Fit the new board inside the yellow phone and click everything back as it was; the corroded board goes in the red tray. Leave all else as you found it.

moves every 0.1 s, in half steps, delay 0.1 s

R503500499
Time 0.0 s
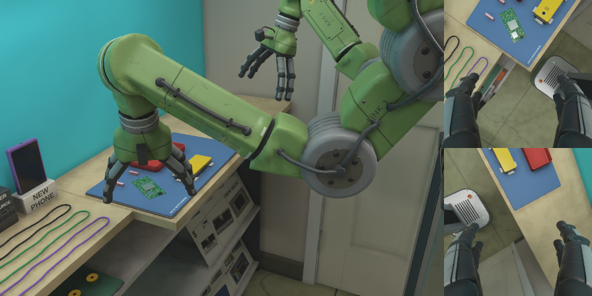C526 R529577505468595500440480578126t518426647i518574647m482574647r482426647e590560455 L469593404495595531599500514126t518574647i518426647m482426647r482574647e542563373

L501500498
L503498499
R500498500 L503498499
hold
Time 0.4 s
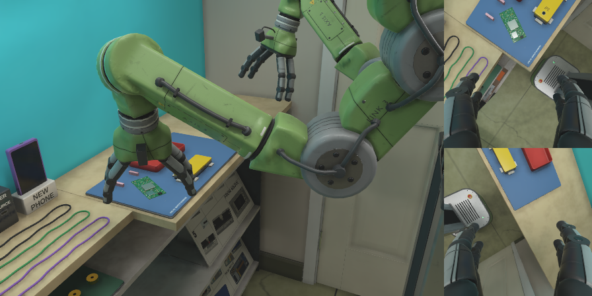C526 R529577505468595500440480578126t518426647i518574647m482574647r482426647e590560455 L469593404495595531599500514126t518574647i518426647m482426647r482574647e542563373

hold
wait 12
R501500498502496501500 L501500498499504502500t500499500i500501500m500501500r500499500
R492502493509474499500t500506500i500494500m500494500r500506500 L501498496496528511500t500494500i500506500m500506500r500494500
R483506489518452499500t500512500i500489500m500489500r500511500 L501496496494554521500t500488500i500512500m500512500r500488500
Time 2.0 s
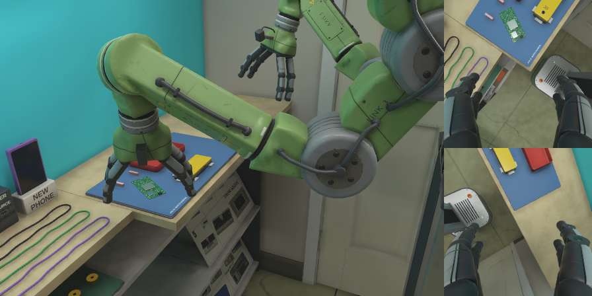C526 R529577504468595500434478572126t518428647i518572647m482572647r482428647e590560456 L469593404495595530600504506126t518572647i518428647m482428647r482572647e542563373

R479506487522440498500t500511500i500489500m500489500r500511500 L500496494492566525500t500489500i500511500m500511500r500489500
R477506487524436499500t500509499i500490499m500490499r500510499 L500496494490568524500t500491500i500511500m500511500r500489500
R477506487525434497500t500506500i500489500m500489500r500511500 L500496494490566524500t500494500i500511500m500511500r500489500
R503500499500500500500t500505500i500489500m500489500r500511500 L501500498500500500500t500495500i500511500m500511500r500489500
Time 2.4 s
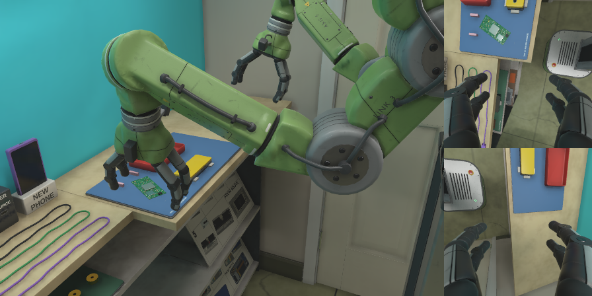C526 R524579502470595502409470530099t518442647i518557647m482557647r482443647e591560457 L468593403491596527588520457098t518558647i518444647m482444647r482556647e544561372

R511496504t500505500i500488500m500488500r500512500 L502500501t500495500i500511500m500511500r500489500
Rt500507500i500489497m500489497r500511497 Lt500493500i500511497m500511497r500489497
Rt500508500i500489492m500489492r500511492 Lt500492499i500511492m500511492r500489492
Rt500508500i500487486m500487486r500513486 L502500501t500492499i500512486m500512486r500488486
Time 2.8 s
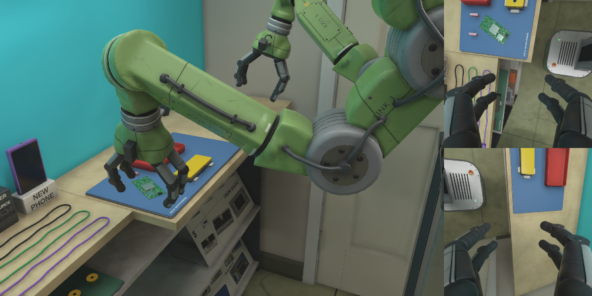C526 R525578502469595501414471542076t518450647i518542643m482542643r482459643e590560457 L468593403492596528594516469075t518550647i518459643m482459643r482541643e543561372

Rt500509497i500490487m500490487r500510487 Lt500491496i500512487m500512487r500488487
Rt500509492i500496493m500496493r500504493 Lt500491493i500511492m500511492r500489492
Rt500509489i500499497m500499497r500501497 Lt500491490i500511497m500511497r500489497
Rt500507491 Lt500488488i500510499m500510499r500490499
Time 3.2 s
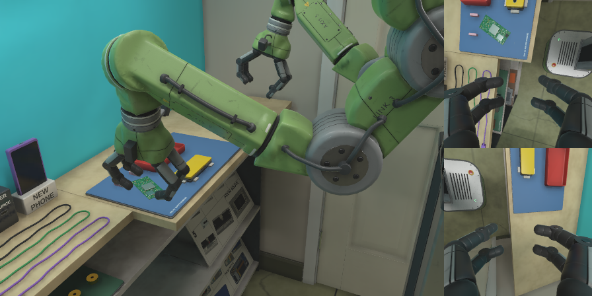C526 R525578502469595501414471542052t518464637i518532631m482532631r482468631e590560457 L468593403493596528594516469044t518536637i518475631m482475631r482525631e543561372

Lt500490492i500512500m500512500r500488500
Rt500503496 Lt500492496i500505500m500505500r500495500
Rt500503497 Lt500494499i500505500m500505500r500495500
Rt500502501i500495499m500495499r500505499 Lt500495500
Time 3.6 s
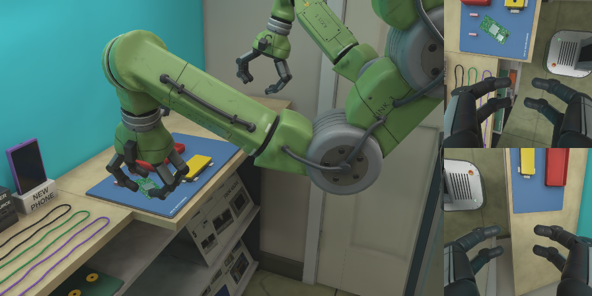C526 R525578502469595501414471542048t518468632i518532631m482532631r482468631e590560457 L468593403493596528594516469025t518525631i518483631m482483631r482517631e543561372

Rt500498501i500499500m500499500r500501500 Lt500493500
Rt500500498i500501500m500501500r500499500 Lt500493500
Rt500501497 Lt500494499
Lt500499499i500502499m500502499r500498499
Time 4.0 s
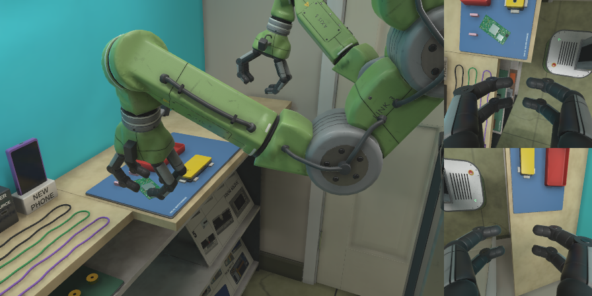C526 R525578502469595501414471542047t518468631i518531630m482531630r482469630e590560457 L468593403493596528594516469016t518517631i518485631m482485631r482515631e543561372

R491502496506494502500 L502496494496518511500t500499500i500501500m500501500r500499500
R473504491510488506500e504510500 L502494490491544529500t500498500i500503499m500503499r500497499
R454510486518474509500 L501494487486558535500i500499500m500499500r500501500
R441514481528460511500 L501494487482562534500
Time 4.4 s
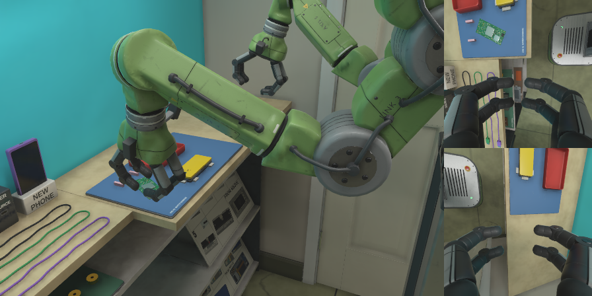C526 R519580501466594505411466531047t518468631i518532630m482532630r482468630e591563457 L468592401484596525578528444013t518516631i518487630m482487630r482513630e548562371

R438514477534448507500e503516503 L501494487481566531500e522506494
R442512477533442503500e503502503 L500496489478566528500e517512496
R452512479531438497500 L500496489477566525500e510510496
R459510479530436495500e496498505 L501496492477566521500e508508497
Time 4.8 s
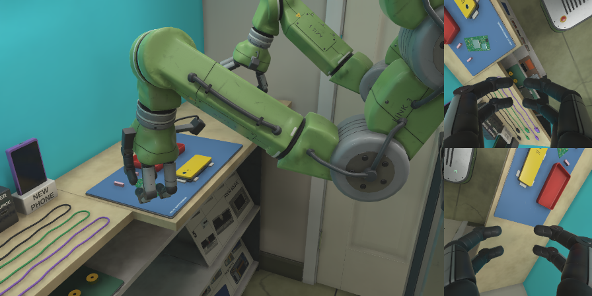C526 R507583497460591511409462485047t518468631i518532630m482532630r482468630e590564459 L468591399475595520536529411014t518515631i518485630m482485630r482515630e552564370

R467510480529436492500 L501496492475568518500
R502500501500500500500 L502500501500500500500
R516494509 L501500503
hold
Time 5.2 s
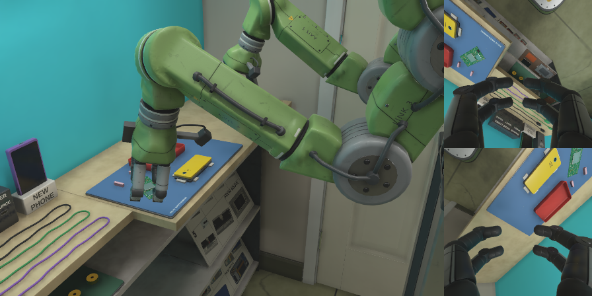C526 R505583496460591512411465472047t518468631i518532630m482532630r482468630e590564459 L468591398473594519523526406014t518515630i518485630m482485630r482515630e552564370

hold
R501500498 L503500499
hold
R496502494507484499500 L491498505499506504500
R490504487519460495500 L473498513494518509500
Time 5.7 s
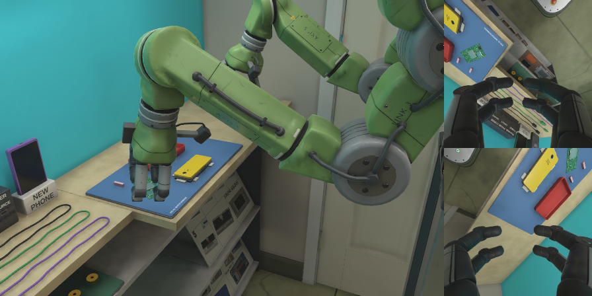C526 R504583495460591512412466467047t518468631i518532630m482532630r482468630e590564459 L467591399473594519522526406014t518515631i518485630m482485630r482515630e552564370

R483506483527442491500 L461496517487534512500
R481508482530434490500 L456496519481552516500
R483508483530434488500 L458496520478562517500
R484506485529434486500 L465496518477566514500
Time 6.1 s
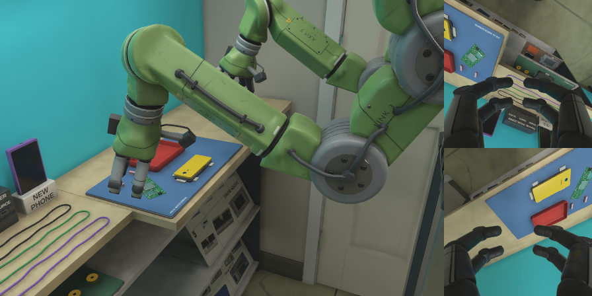C526 R500585492461591513435483426047t518468631i518532630m482532630r482468630e589563460 L458590403470594517486514402014t518515630i518485630m482485630r482515630e544564372

R485506483526434484500 L473496513478568513500
R487504484524432484500 L477494510478568513500
R488504487524432484500 L481496510475568514500
R487504488522432483500 L483496510475570514500
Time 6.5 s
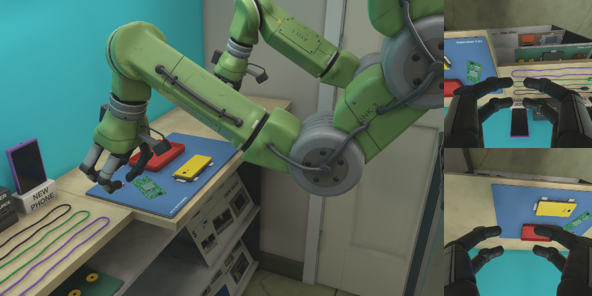C526 R497586489466593512479505402047t518468631i518532630m482532630r482468630e585561462 L452590405470594516439494421014t518515630i518485630m482485630r482515630e538562374

R489504489522432483500 L486498507476570512500
R491502490520432482500 L487498506477568510500
R493502491520430482500 L490496504477568510500
R493502491519430484500 L492496503477570510500
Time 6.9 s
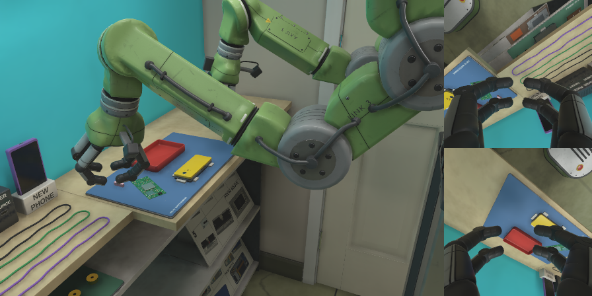C526 R495588487473596511531520407047t518468631i518532630m482532630r482468630e581557463 L449590407471595514410478463014t518515630i518485630m482485630r482515630e535560375

R495502491517430485500 L495498502478570511500
R496500494516430487500e493494501 L495498502478568511500e500484500
R497500497517430490500 L497498501478568511500
R499500497516430491500 L499498502478570511500
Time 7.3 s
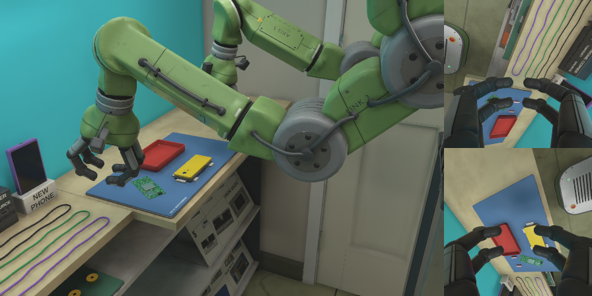C526 R493588485477597511575525438047t518468631i518532630m482532630r482468630e578555463 L447589407471595514406469517014t518515630i518485630m482485630r482515630e534557375

R501500498512448492500 L500500500484552509500
L502498501494524504500
R501498498500496500500
L503498499500500500500
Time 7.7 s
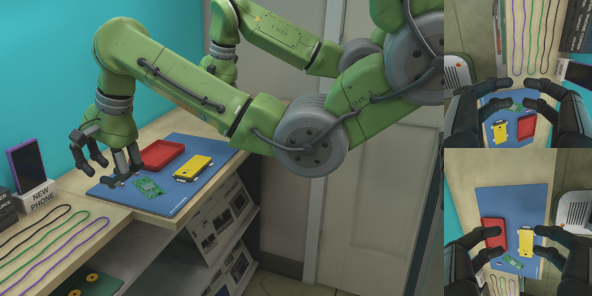C526 R493588485478597510588524459047t518468631i518532630m482532630r482468630e578554463 L447589408471595514415468541014t518515630i518485630m482485630r482515630e534557375

hold
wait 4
R504498500 L503498499
hold
hold
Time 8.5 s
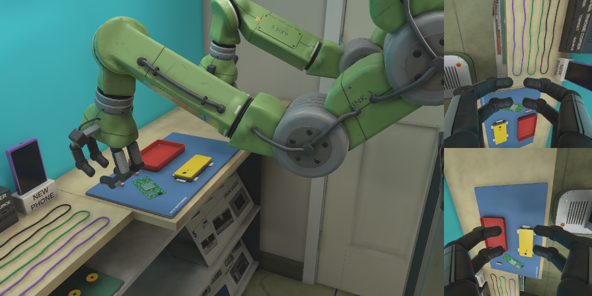C526 R494588485478597510588524458047t518468631i518532630m482532630r482468630e578554463 L447589407471595514414468540014t518515630i518485630m482485630r482515630e534556375

R501500498 L504500501
R496506488501500498500 L513508512500500496500
R488516476500500496500 L525520525501500487500
R478528457497500492500 L540534544504502480500
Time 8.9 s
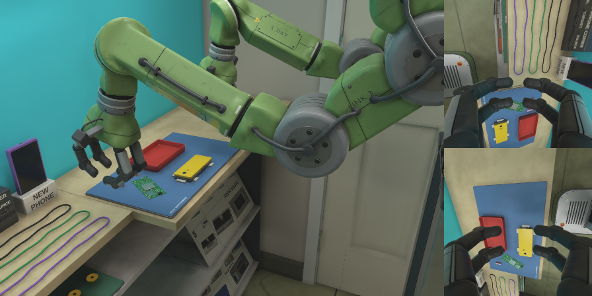C526 R492591481480598510588522458047t518468631i518532630m482532630r482468630e577554463 L451592411477596514413473540014t518515630i518485630m482485630r482515630e534556376

R471538443494500489500 L552544559504504474500
R467546433494500489500 L559550569504504469500
R464550429494500489500 L560552571504504467500
R467552437493500486500 L558552571506502470500
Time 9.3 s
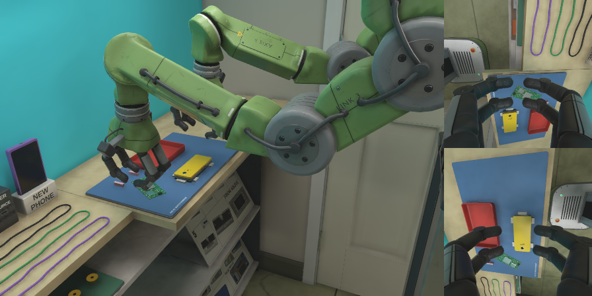C526 R485600469488599507589513457047t518468631i518532630m482532630r482468630e568555462 L462602424496599517410489542014t518515630i518485630m482485630r482515630e531557379

R473552448491498484500 L552548568504502474500
R484542464491498486500 L536538555502502484500
R491530479493500491500 L519524540
R497514490495500496500 L509512521500500500500
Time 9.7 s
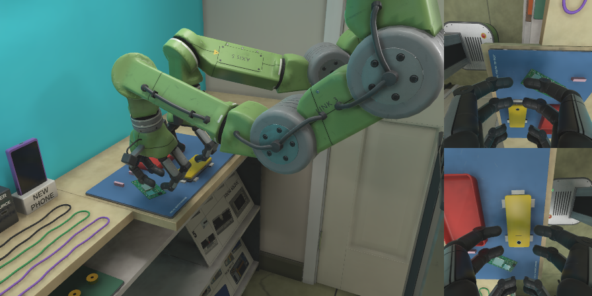C526 R481609460499600501590501457047t518468631i518532630m482532630r482468630e558555461 L470611436509598518410501543014t518515630i518485630m482485630r482515630e528559382

hold
hold
hold
hold
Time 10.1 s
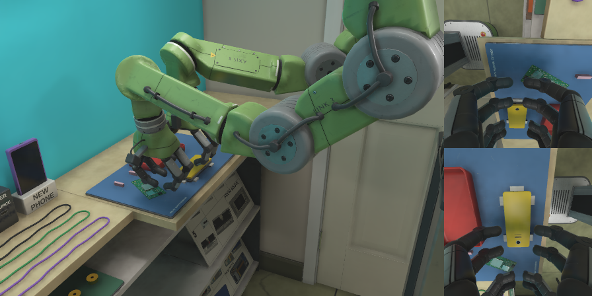C526 R481609460500600500591500457047t518468631i518532630m482532630r482468630e558555461 L470611437509598518410500543014t518515630i518485630m482485630r482515630e528559383

hold
hold
R500510496 L511508511499500502500
R499520491 L519520523
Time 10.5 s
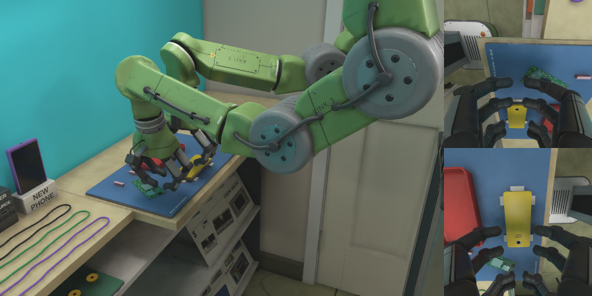C526 R481610460500600500590500457047t518468631i518532630m482532630r482468630e558556461 L471612438508598517410500543014t518515630i518485630m482485630r482515630e528560383

R497522490 L522526526497500501500
R497520492 L520524525
R500518496 L514520519499500502500
R501514498 L507516509
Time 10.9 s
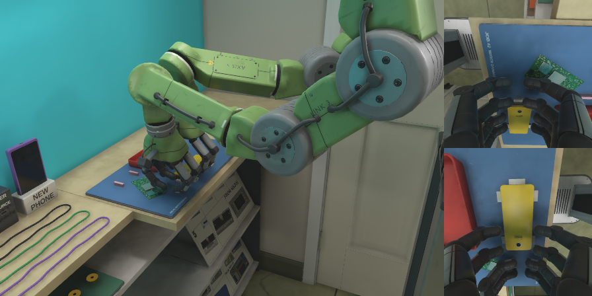C526 R480615458500600500591500458047t518468631i518532630m482532630r482468630e557557461 L474617443508598516410500543014t518515630i518485630m482485630r482515630e529561384

hold
L503502499
hold
Rt500502500i500497500m500497500r500503500 Lt500500501
Rt500507500i500495500m500495500r500505500
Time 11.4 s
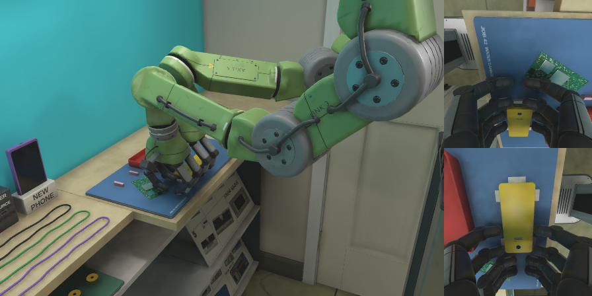C526 R480616458500600500590500457047t518469631i518532630m482532630r482468630e557558461 L474618443507598516410499543014t518515630i518485630m482485630r482515630e529562384

Rt500509500m500495500r500505500
Rt500503500i500500501m500499500r500505500
R503502499500502500500t500499499r500505500
Rt500501498i500497499m500497499r500503499 Lt500501501
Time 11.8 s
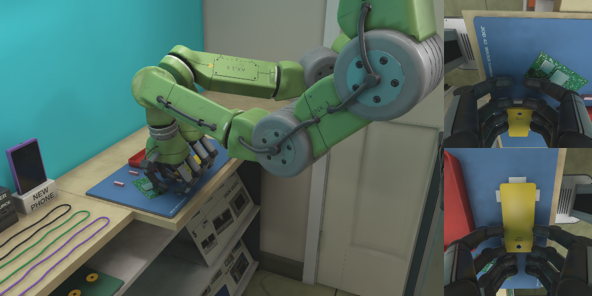C526 R480616458500600500590500457041t518472632i518530631m482529631r482473631e557557461 L474618444507598516410499543013t518515630i518485630m482485630r482515630e529562384

Rt500503498i500493498m500493498r500505498 Lt500501502
Rr500506498
hold
Rt500505499i500493498m500493498r500507498
Rt500505498i500492497m500492497r500508497
R503500499t500506498i500491497m500491497r500509497 L503502499
R504498501497500501500 L499498502
R504494501492500503500t500507497i500489496m500489496r500511495 L497492503
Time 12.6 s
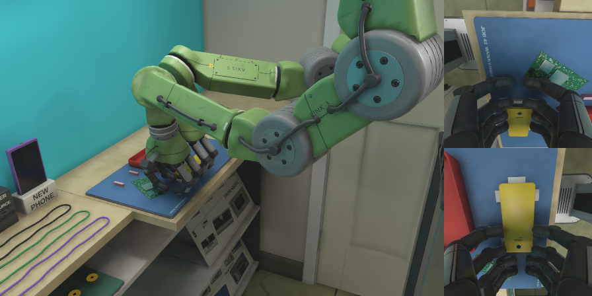C526 R480616458499600499590500457041t518472631i518529631m482529631r482473631e557558461 L474618444507598516410500543013t518515631i518485630m482485630r482515630e529562384

R504490501490500504500 L497494507
R504490501491500505500t500508497i500487495m500487495r500513495 L501498513
R504494501494500504500 L507500516t500500499
Rt500509496i500486494m500485494r500514494 L507500514
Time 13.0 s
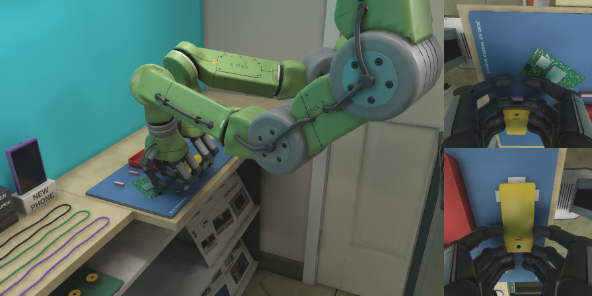C526 R480614458496600494590501457041t518472631i518529631m482529631r482473631e559558462 L474618446507598516410500543014t518515632i518485630m482485630r482515630e528561386

L508500512
Rt500510496i500484494m500484494r500516493 L508500512
hold
L509500510m500500501r500500501
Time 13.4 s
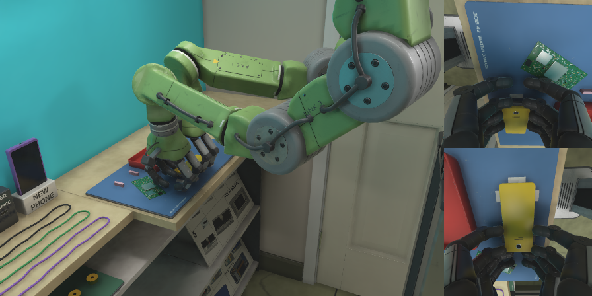C526 R480614458496600494590501457041t518472631i518529631m482529631r482473631e560558462 L474618447507598516410500543014t518515631i518485630m482485630r482515630e528561386

hold
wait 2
R502496501 L510500513m500500502r500500502
R502494501497500501500 L510502513
R502492501
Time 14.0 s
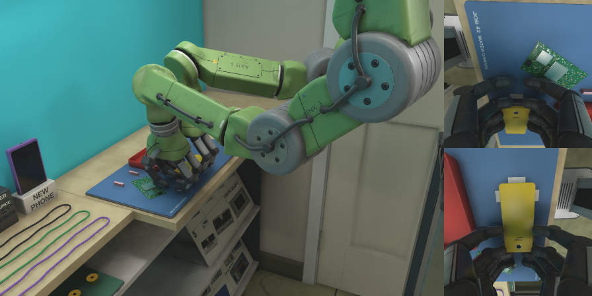C526 R480614458497600494590500457040t518472631i518528631m482529631r482473631e559558462 L474618447507598517410499543014t518515631i518485630m482485630r482515630e528561386

R502490501497500503500 L512504513r500501502
hold
R504494501496500500500 L512502513r500501501
hold
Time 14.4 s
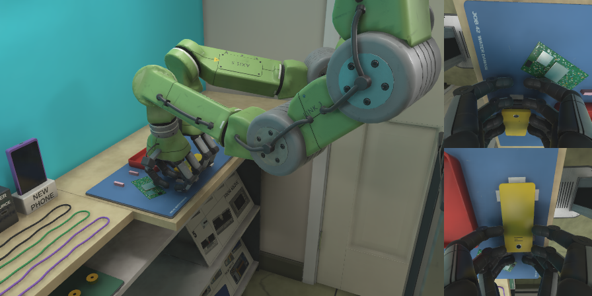C526 R480613458496600492590500457040t518472631i518528631m482529631r482473631e560558462 L474618447507598517410499543014t518515630i518485630m482486631r482515631e528562386

R502496501 L512504513
Li500500501
R504496501499500502500 Lm500499501
hold
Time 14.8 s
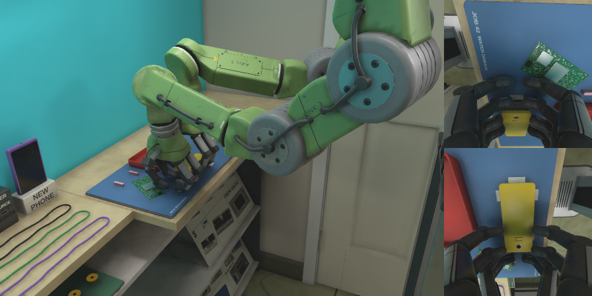C526 R480613458496600491590500457040t518472631i518528631m482529631r482473631e560558462 L474618447507598516410499543014t518515630i518485630m482486631r482515631e528562386

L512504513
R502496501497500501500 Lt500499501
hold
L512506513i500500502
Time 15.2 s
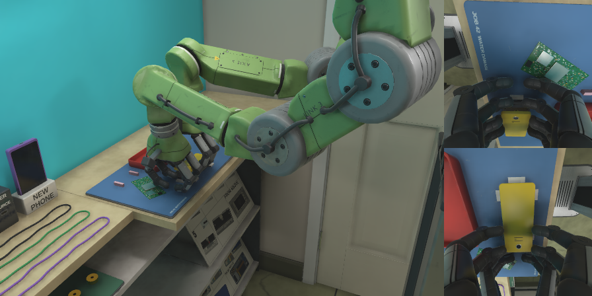C526 R480613458495599491590500457040t518472631i518528631m482529631r482473631e560558463 L474618447507598516410499543014t518515630i518485630m482485631r482515631e528562386

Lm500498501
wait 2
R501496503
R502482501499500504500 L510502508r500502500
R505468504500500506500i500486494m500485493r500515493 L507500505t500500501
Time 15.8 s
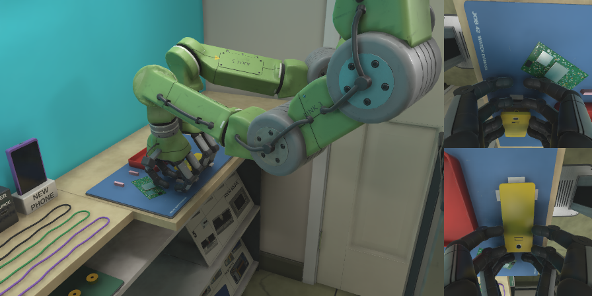C526 R480611458495599490590501457040t518472631i518528631m482529631r482473631e560558463 L474618447507598516410499543013t518515631i518485631m482485630r482515631e528561386

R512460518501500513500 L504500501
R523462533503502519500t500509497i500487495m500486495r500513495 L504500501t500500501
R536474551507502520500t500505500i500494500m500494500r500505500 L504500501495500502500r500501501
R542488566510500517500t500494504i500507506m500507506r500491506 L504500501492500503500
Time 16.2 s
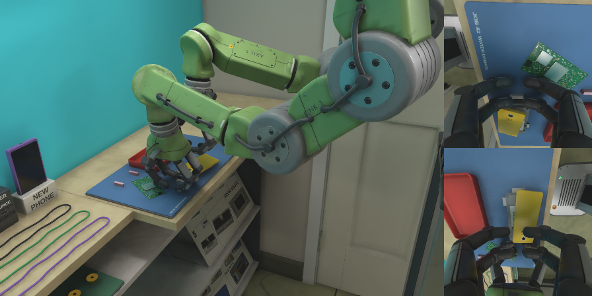C526 R484604465482598493589513457014t518483627i518513625m482513625r482488625e570559463 L474618447507599515410500543013t518515631i518485631m482485631r482515630e528561386

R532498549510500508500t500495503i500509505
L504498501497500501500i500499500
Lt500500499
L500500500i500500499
